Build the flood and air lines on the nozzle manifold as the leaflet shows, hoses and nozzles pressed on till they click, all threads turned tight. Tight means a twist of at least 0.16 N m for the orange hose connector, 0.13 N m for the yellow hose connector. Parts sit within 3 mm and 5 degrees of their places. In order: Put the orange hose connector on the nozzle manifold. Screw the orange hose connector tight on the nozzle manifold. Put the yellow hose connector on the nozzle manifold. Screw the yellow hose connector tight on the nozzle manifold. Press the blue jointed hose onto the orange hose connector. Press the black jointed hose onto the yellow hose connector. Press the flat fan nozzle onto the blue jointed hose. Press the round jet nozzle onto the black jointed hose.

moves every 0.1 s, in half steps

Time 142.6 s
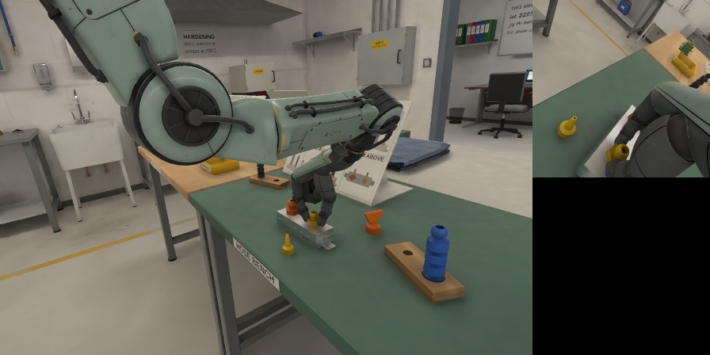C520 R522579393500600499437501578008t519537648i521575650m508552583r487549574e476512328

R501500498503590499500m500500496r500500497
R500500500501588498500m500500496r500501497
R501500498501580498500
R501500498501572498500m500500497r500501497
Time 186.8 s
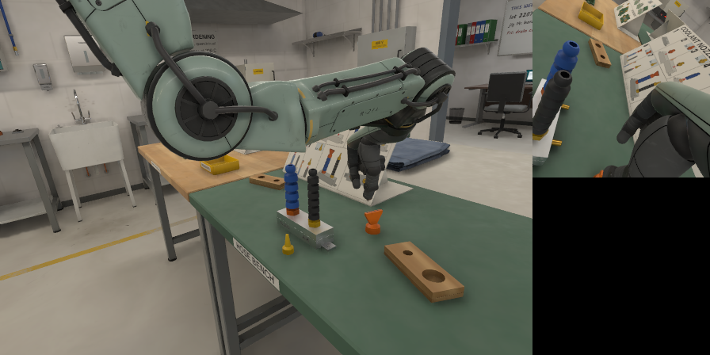C520 R550566396498600506487493599020t519529648i520584650m508553588r487548579e482510325

R545538504501496498500
R530528503501496498500
R515514501
R504504500
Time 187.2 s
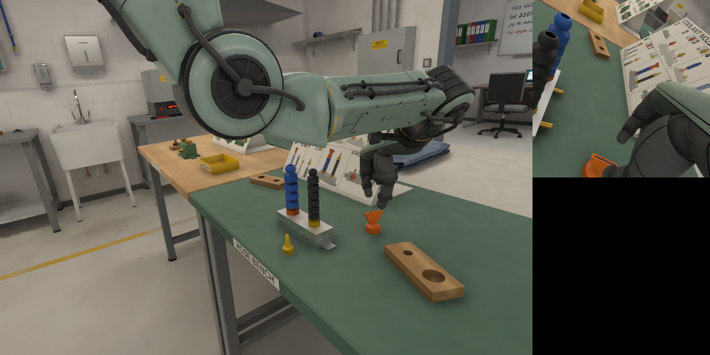C520 R556571397498600507484493598020t519529648i520584650m508553589r487548579e490506328

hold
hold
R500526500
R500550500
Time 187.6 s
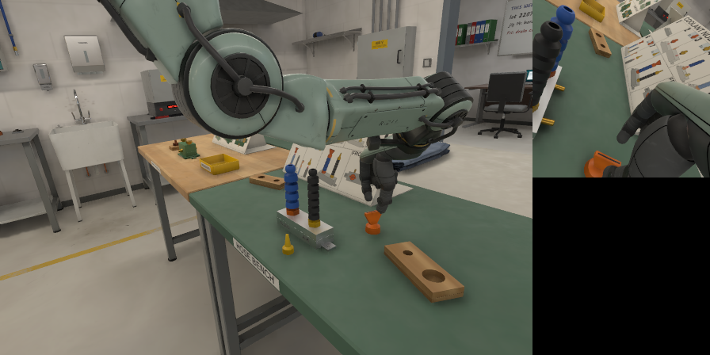C520 R556575397498600507484493599020t519529648i520584650m508553589r487548580e490506328

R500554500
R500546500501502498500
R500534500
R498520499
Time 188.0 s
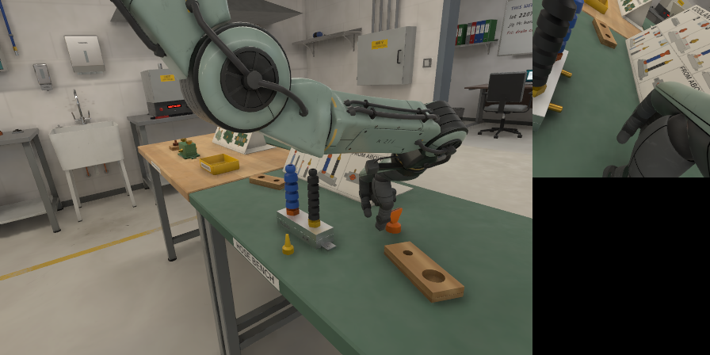C520 R556584397499600507485493599020t519529648i520584650m508553589r487548580e492504329

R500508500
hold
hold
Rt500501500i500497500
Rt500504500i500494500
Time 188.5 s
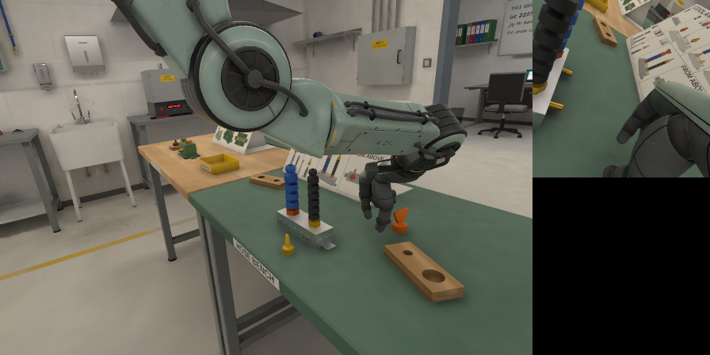C520 R556585397499600507485493599019t519530648i520582650m508553589r487548580e492504329

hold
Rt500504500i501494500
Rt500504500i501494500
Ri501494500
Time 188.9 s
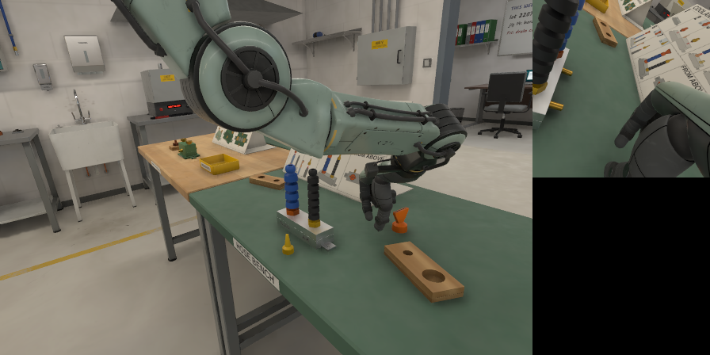C520 R556585397499600507485493599010t519535648i521575650m508553589r487548580e492504329

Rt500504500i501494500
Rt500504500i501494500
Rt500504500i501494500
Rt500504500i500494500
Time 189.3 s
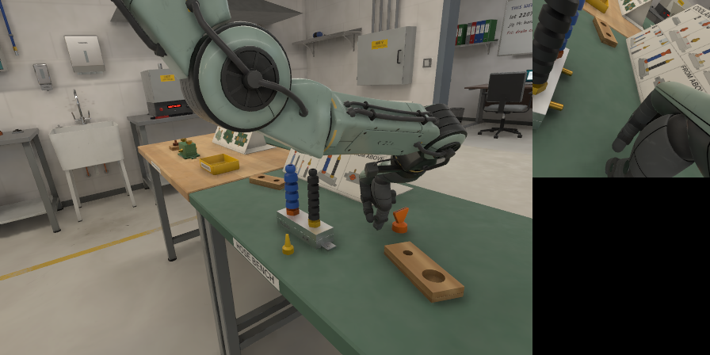C520 R556585397499600507485493599002t520539648i522568651m508553589r487548580e492504329

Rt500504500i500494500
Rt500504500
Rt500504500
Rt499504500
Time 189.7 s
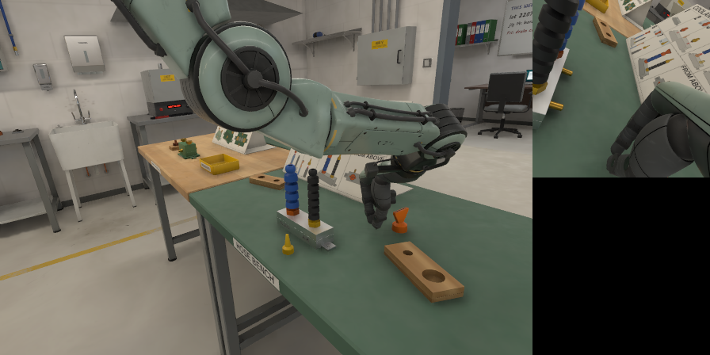C520 R556585397499600507485493599000t520544649i522563650m508553589r487548580e492504329

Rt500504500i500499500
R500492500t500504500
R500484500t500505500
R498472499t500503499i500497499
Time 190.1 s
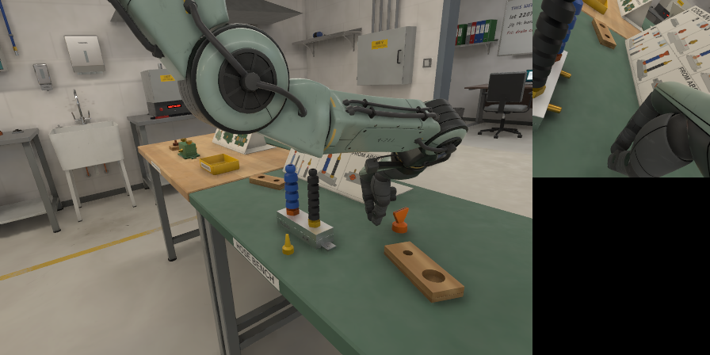C520 R556583397499600507485493599000t519546649i522562650m508553589r487548580e491505329

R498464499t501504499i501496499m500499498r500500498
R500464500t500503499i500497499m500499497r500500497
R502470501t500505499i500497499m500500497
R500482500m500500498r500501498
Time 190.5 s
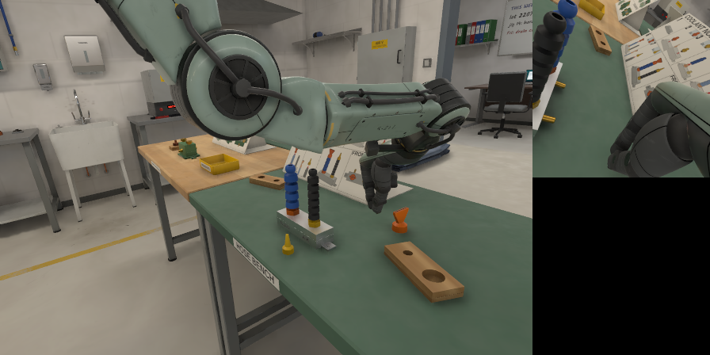C520 R556575397500600507485493599000t519546649i523561650m508552586r487548577e489506328

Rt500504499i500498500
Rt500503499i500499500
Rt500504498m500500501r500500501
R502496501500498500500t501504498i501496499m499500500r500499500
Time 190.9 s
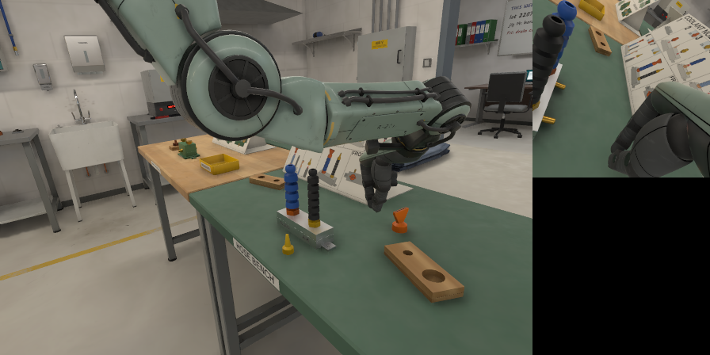C520 R556575397499600507485493599000t519547649i522563651m508552586r487549576e489506328

R515478501500494500500t500499499i500502500m500500501r500499501
R529456501500490500500t500488501i498515502m500500502r500499502
R540438500500486500500t500482500i497520500m500500504r500500503
R546430498500482500500i497522501r500500503
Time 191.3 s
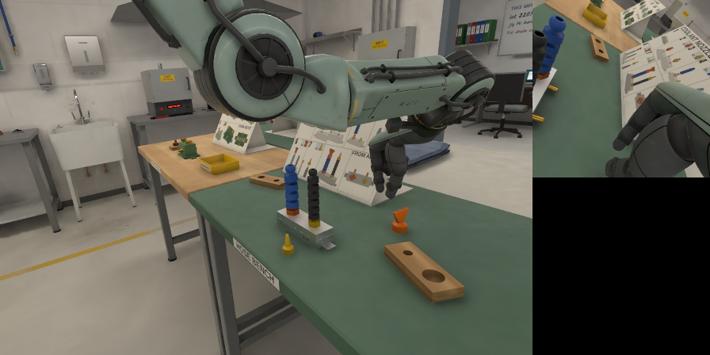C520 R563564397499600507476493597010t519534649i520575652m508552589r487548579e496502329

R545430500499482502500i498515499
R540438500499486502500t500497500i499505498
R530454499500490500500
R518468500500492500500i500498499
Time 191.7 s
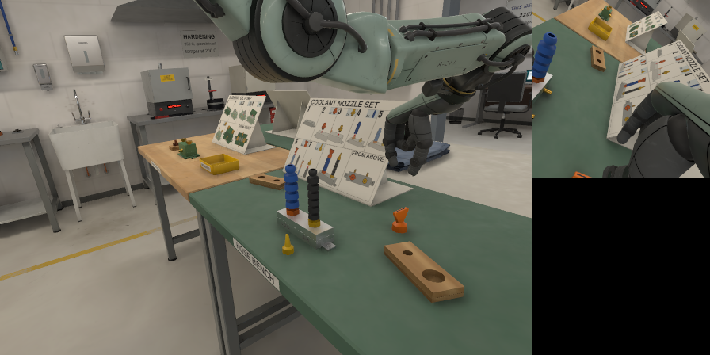C520 R571552396498600507467493594020t519529649i520583650m508552590r487548580e507493333

R508484502
R504494502
R500500500
hold
hold
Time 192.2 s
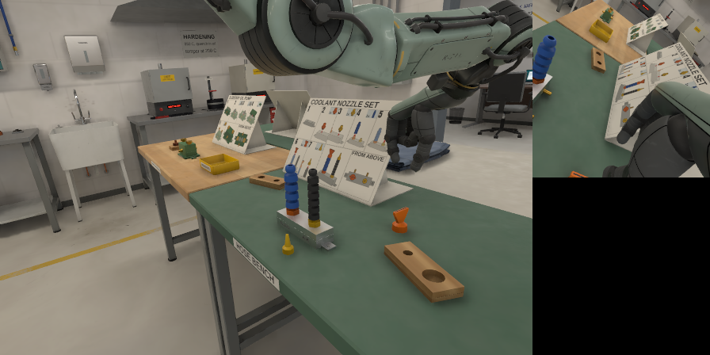C520 R571551397498600507466493594020t519529649i520583650m508552590r487548580e509492333

hold
R500504500
R500516500e502514501
R500532500e502532501
R500544500e500540500
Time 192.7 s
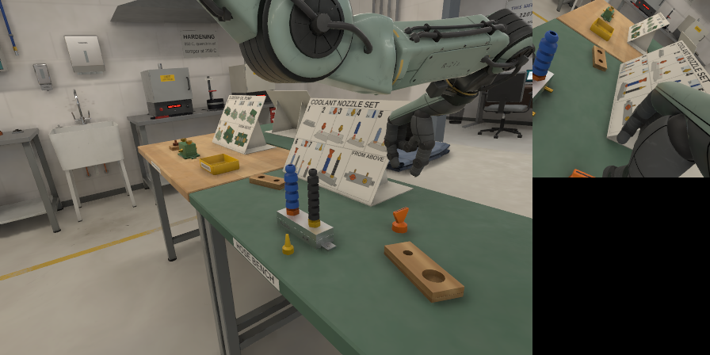C520 R571555396498600507466493594020t519529649i520583650m508552590r487548580e509495333

R500546500e502538501
R500542500e502536501
R500536500e500538500
R500536500e500538500
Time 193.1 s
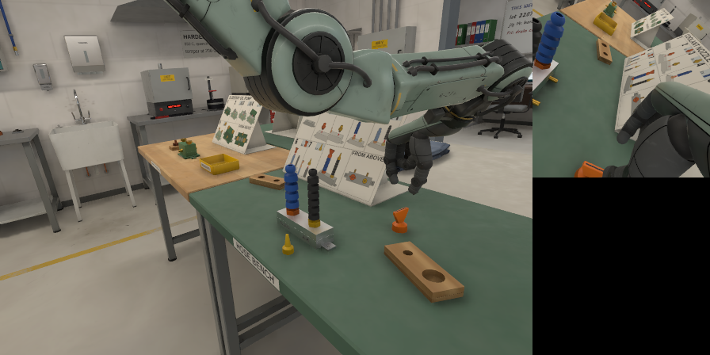C520 R571565396498600507466493594020t519529649i520583650m508552590r487548580e509503333

R500536500e500538500
R500532500e500538500
R500518500e500532500
hold
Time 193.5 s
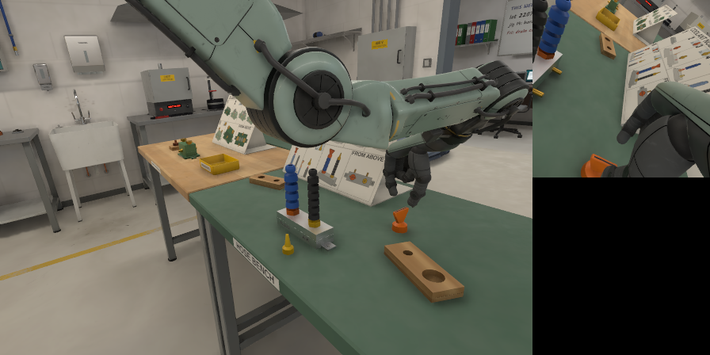C520 R572571396498600507466493594020t519529649i520583650m508552590r487548580e509511333

hold
hold
hold
R500504500
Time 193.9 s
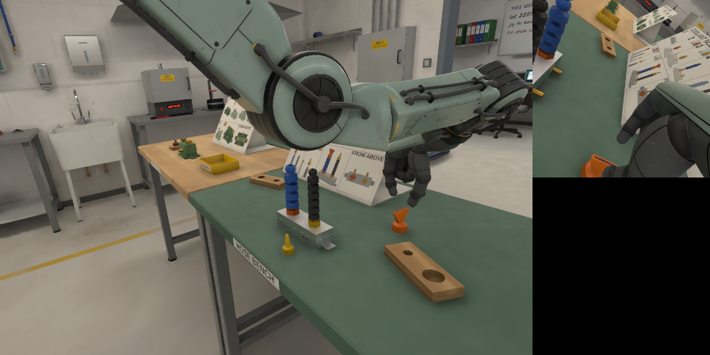C520 R571571396498600507466493594020t519529649i520583650m508552590r487548580e509511333

R500526500
R500548500499500502500
R500554500
R500548500
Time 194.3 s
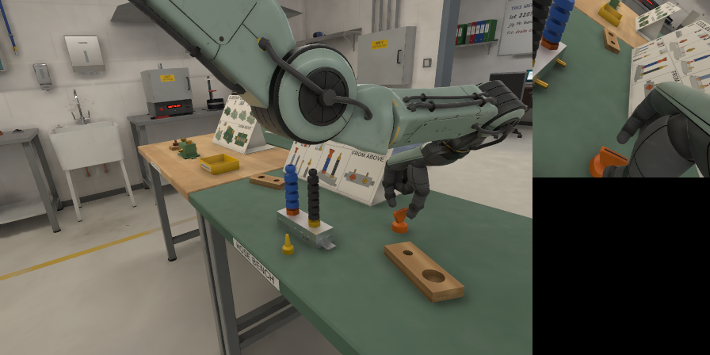C520 R571578396497600507466493594020t519529649i520583650m508552590r487548580e511510334

R500534500
R500520500
R498510499
hold
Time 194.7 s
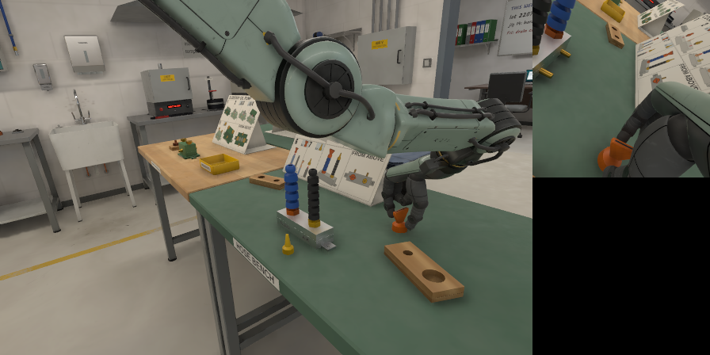C520 R571585396497600507466493594020t519529649i520583650m508552590r487548580e512508334

hold
Rt500501500i500497500
Rt500505500i501494500
hold
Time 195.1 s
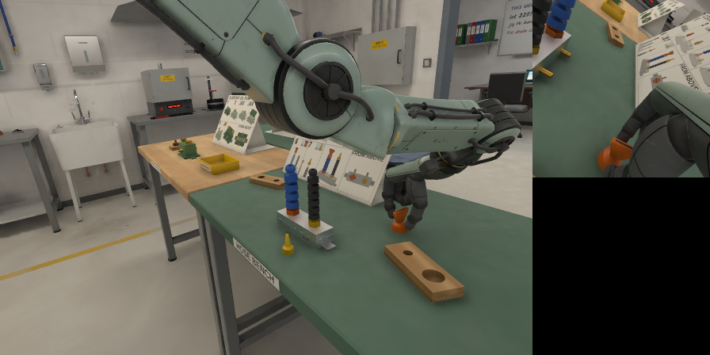C520 R571585396497600507466493594017t519530649i520581650m508552590r487548580e511509334

Rt500504500i501494500
Rt500504500i500494500
Rt500504500i500495500
Rt500504500i500494500
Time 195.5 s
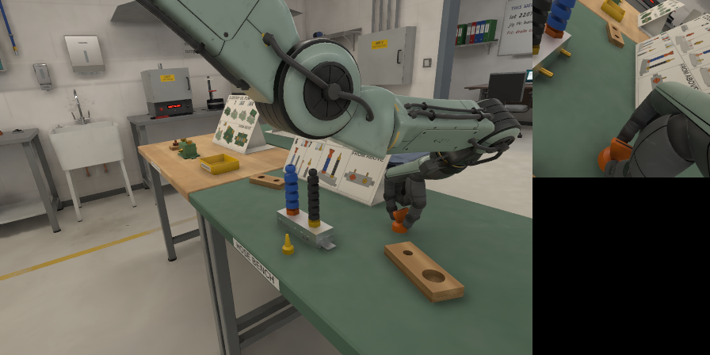C520 R571585396497600507466493594007t519536649i521573650m508552590r487548580e511509334

Rt500504500i501494500
Rt500504500i501494500
Rt500504500i501494500
Rt500504500
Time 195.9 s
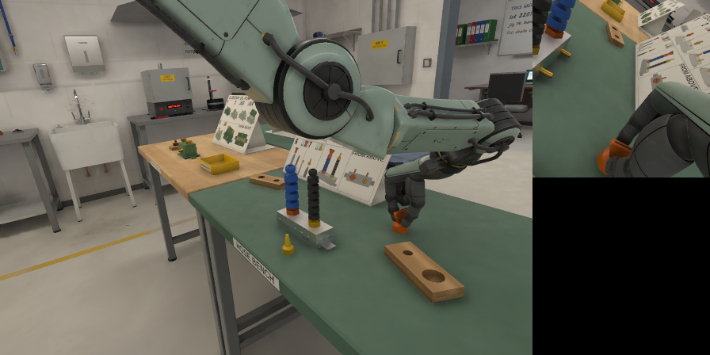C520 R571585396497600507466493594000t520540649i522567651m508552590r487548580e511509334

Rt500502500i500497499
Rt500506498i501492497m500500498r500500498
Ri501493497m500500496r500500496
R500500500t500507498i501491498
